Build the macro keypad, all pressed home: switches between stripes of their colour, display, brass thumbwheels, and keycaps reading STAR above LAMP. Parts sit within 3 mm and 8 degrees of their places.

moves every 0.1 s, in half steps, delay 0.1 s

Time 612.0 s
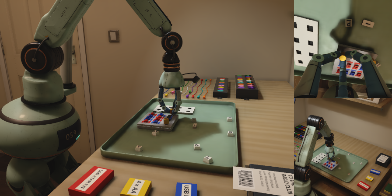C516 R522574473500600500442500418014t500484646i513507646m488507646e463448477

Rt500499500i501500500m499500500
Rt500497500i502501500m497501500
Rt500495500i504502500m495502500
Rt500494500i505503499m493504499
Rt500497500m495503500
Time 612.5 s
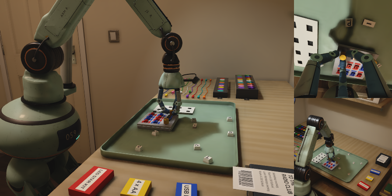C516 R522575473500600500442500418021t500480646i516509647m484508647e463448477

Ri502502500m498502500
R501498498
R501482498
R502468501t500504500i496498500m504498500
R500474503
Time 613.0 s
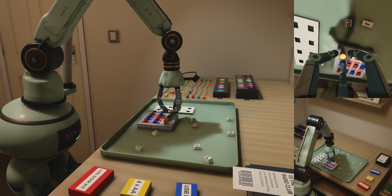C516 R522572473500600500442500418028t500478646i519511647m481511646e462448477

R500490500t500504500i496497500m504498500
Rt500504500i496497500m504497500
Rt500504500i496497500m504497500
R500504500t500504500i495498500m504497500
R500508500t500504500i495498500m505498500
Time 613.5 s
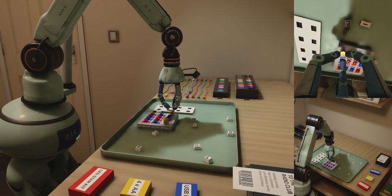C516 R522570473500600500442500418014t500484646i513507647m487507647e461446477

R500510500t500504500i495498500m505498500
R500510500t500504501i495497500m505498500
R500512500t500504501i495497500m505497500
R500512500t500505500i499499499m500499499
R502518501t500506499m500500499
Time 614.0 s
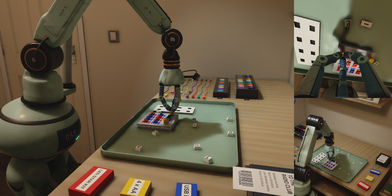C516 R522572473500600500442500418003t500490647i508504648m491505647e462447477

R502522501t500502499i495498498m505498498
Rt500505497i491494496m509495496
hold
hold
hold
R500502503
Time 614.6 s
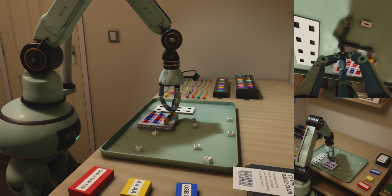C516 R522572473500600500442500418003t500492647i508505647m491505647e462447477

R502488501t500505497
R504488488t500499499i496498497m502499498
R505492468t500491500i506504499m494504500
R512498438t500486501i512507500m488507501
R521500408
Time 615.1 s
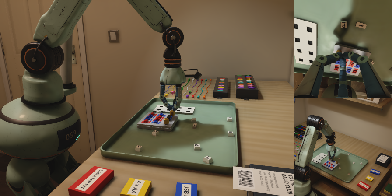C516 R523570468500600500442500418005t500488646i508505646m491505645e461447476

R527500385i509505501m492505501
R528500371499502502500t500497500
R529500366
R529504366
R526516379
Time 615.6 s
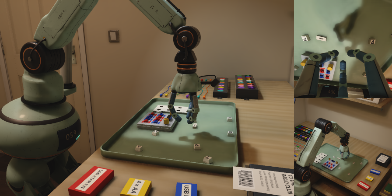C516 R531570435499600500442500419027t500478647i519511647m481511647e466454463

R522526397
R515528427
R509524458
R504512483
hold
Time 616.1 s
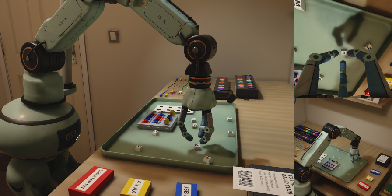C516 R535576414499600500442500419028t500478647i519511647m481511647e472466450

hold
hold
hold
R500512500501502498500
R497522500
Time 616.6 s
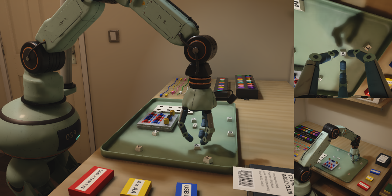C516 R535576414500600500442500419028t500478647i519511647m481511647e472466450

R497524500
R499520502
R500516500
R500510500t500505500i496498500m504497500
hold
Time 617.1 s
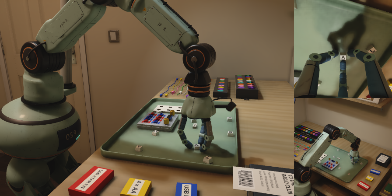C516 R535582414500600500441500419028t500478647i519511647m481511647e473468449

Rt500505500i496498500m504497500
Rt500505500i495497500m505497500
Rt500505500i495497500m505498500
Rt500505500i495497500m505498500
R499504502500500500500t500502499i496497498m504498498
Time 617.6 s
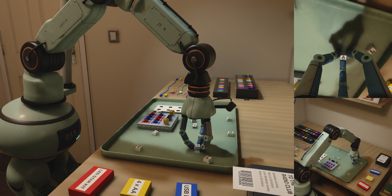C516 R535582414500600500441500419017t500485647i516509648m486508648e473468449

Rt500505497i492495495m507495495
Ri491495495m507495495
Rm507496496
R500500500i492496496
R500496500
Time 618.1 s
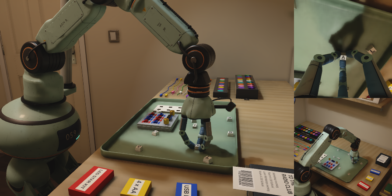C516 R535582414500600500441500419015t500485647i515509647m487507646e473468449

R500486500
R499460502
R498440506
R489444520500502500500t500504498i494496497m505498498
R480458538500506500500i495496497m504499498
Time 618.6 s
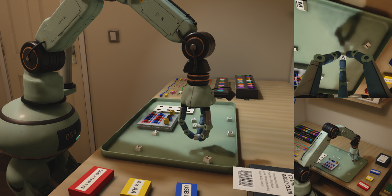C516 R534572415501600500441500419015t500485647i515509647m487507646e471464451

R468474562500510500500i495496498
R457488581500512500500
R448498595502512501500m505498498
R446500601502514501500i494496497
R445500602500516500500i493496496m506497497
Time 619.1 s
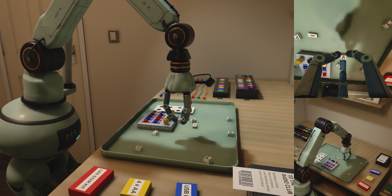C516 R523568436501600500433500426015t500485646i515509647m487507646e462451461

R445502602500514500500t500505498i492495496
R451508592502512501500m507496497
R459512578502512501500m507497497
R471512554502508501500
R481512533502504501500
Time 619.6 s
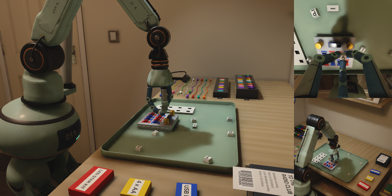C516 R510570460501600499424500435015t500485646i515509647m487507646e454442472

R492508516
hold
hold
hold
hold
R498504499500494500500
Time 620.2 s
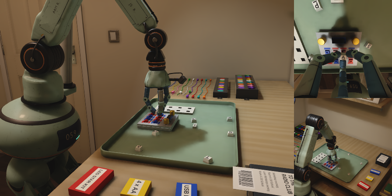C516 R509571463500600500423500436015t500485646i515509647m487507646e453442473

R496510499502488501500
R497512500502490501500
R500512500
R500510500500498500500
R500506500
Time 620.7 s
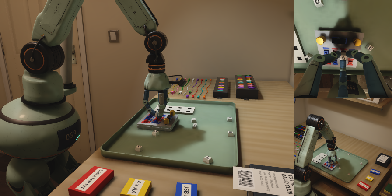C516 R508573463500600500428500431015t500485646i515509647m487507646e455443473

R500506500
R500506500
R500504500
hold
hold
